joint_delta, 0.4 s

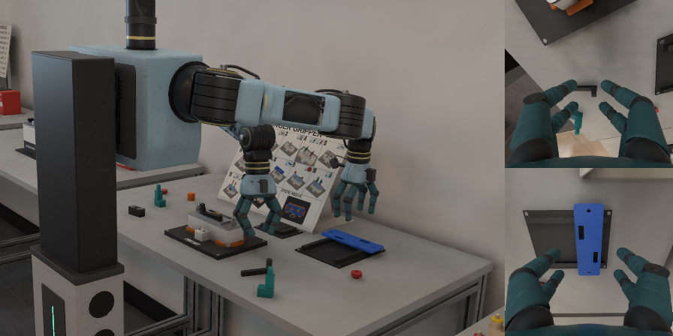R joints 81 24 -97 59 -92 76 -145, 589 -177 922, 0 0 -100, 100 1 0, 77, tips 18 -47 131, 19 47 131, -19 47 131, -19 -47 131. L joints 78 2 -103 98 -101 69 76, 306 -115 914, -7 -16 -99, 93 -38 -1, 32, tips 19 24 131, 19 -24 131, -19 -24 131, -19 24 131. Torso joints 770. Base. Camera -663 -1141 1422, 66 71 -25, 74 -67 4

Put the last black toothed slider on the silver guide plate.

R500500500500500500500501t500500500i500500500m500500500r500500500 L473395498390495497500501t500501500i500500500m500500500r500499500 B500500500
